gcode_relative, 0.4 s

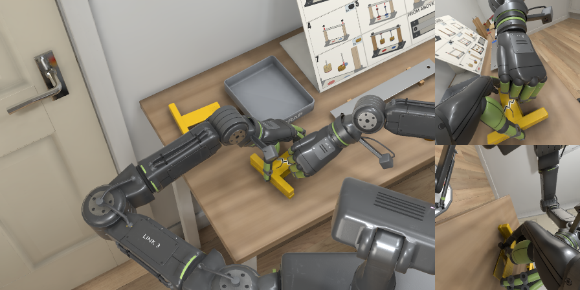R 407 89 829, 31 37 -88, -70 71 6, 0, tips 12 48 121, 17 56 125, 7 44 64, -10 43 56, -22 42 51. L 429 116 828, -15 -17 -97, -66 75 -3, 96, tips 18 14 122, 23 -109 123, 6 -105 126, -12 -102 122, -28 -101 104. Base. Camera -382 176 2139, 55 6 -84, 2 -100 -6

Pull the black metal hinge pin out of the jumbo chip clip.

T1 G91 G1 X1.7 Y1.2 Z0.5 A0.1 B-0.1 C-0.2 S0.3
T1 M100 (thumb) 0.1 -5.0 2.0
T1 M100 (index) -0.8 4.1 2.1
T1 M100 (middle) 0.3 -1.1 4.1
T1 M100 (ring) 0.1 -1.9 3.7
T1 M100 (little) 0.5 -1.0 2.6
T2 G91 G1 X0.0 Y-0.3 Z0.0 A0.0 B0.0 C0.0 S90.5
